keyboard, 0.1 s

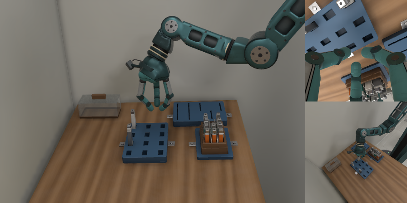R -20 574 1152, 1 100 -1, 90 0 44, 22, tips 0 -19 152, 17 10 153, -16 9 152. Base. Camera 686, -2 44 90, 100 6 0

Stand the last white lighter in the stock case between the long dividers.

> a20 f1 w10 x1
